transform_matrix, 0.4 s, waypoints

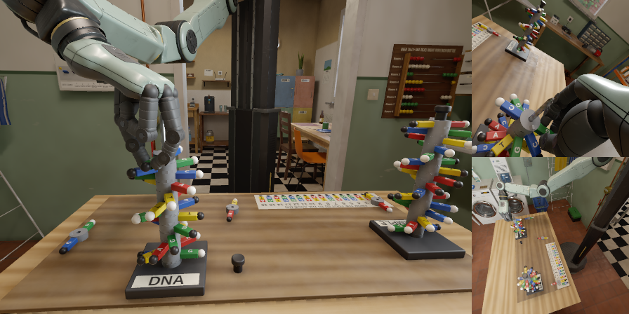R 591 435 248, -3 4 -100, -55 84 5, 9, tips 19 42 148, 31 70 150, 8 70 149, -14 52 68. Base. Camera 742 772 342, -68 -69 -26, -72 70 1
matrix: -0.838 -0.545 -0.029 0.591 -0.546 0.837 0.041 0.435 0.002 0.051 -0.999 0.248; gripper: 0.009; thumb: 0.019 0.042 0.148; index: 0.031 0.070 0.150; middle: 0.008 0.070 0.149; ring: -0.014 0.052 0.068
base: 0.000 0.000 0.000

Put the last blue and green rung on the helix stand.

matrix: -0.838 -0.545 -0.029 0.592 -0.546 0.837 0.041 0.435 0.002 0.050 -0.999 0.249; gripper: 0.011; thumb: 0.019 0.041 0.148; index: 0.031 0.071 0.150; middle: 0.008 0.071 0.150
